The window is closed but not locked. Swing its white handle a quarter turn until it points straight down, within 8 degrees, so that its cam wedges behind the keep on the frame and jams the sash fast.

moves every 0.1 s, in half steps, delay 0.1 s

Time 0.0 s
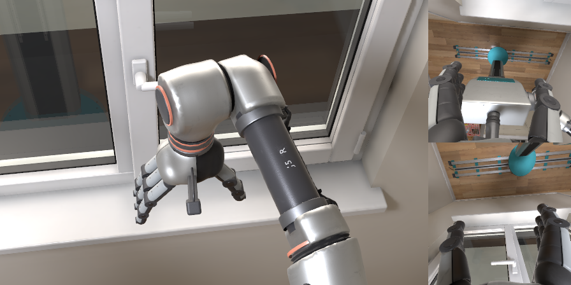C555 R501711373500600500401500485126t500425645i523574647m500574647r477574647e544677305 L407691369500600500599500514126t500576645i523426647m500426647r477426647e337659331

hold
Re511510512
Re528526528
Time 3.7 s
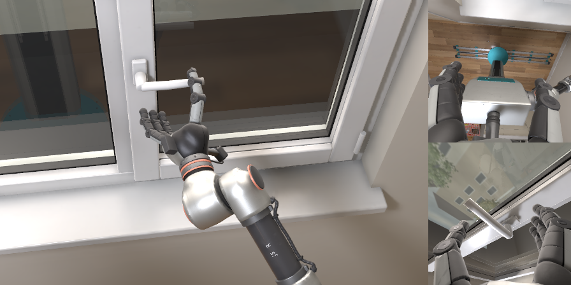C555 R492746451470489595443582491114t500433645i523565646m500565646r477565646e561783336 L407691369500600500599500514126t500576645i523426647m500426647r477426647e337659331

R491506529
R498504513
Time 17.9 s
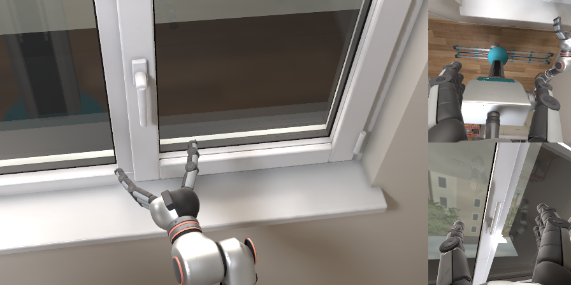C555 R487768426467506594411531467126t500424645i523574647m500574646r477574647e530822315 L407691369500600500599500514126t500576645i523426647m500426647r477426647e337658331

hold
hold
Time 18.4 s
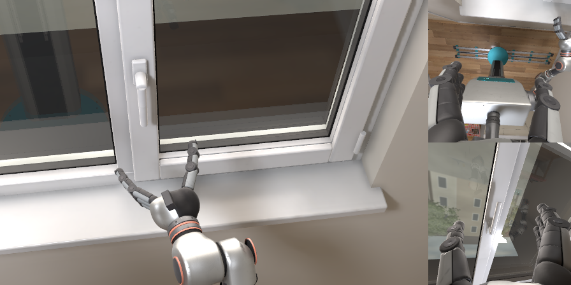C555 R487768426467506594411531467126t500424645i523574647m500574646r477574647e530822315 L407691369500600500599500514126t500576645i523426647m500426647r477426647e337658331

done
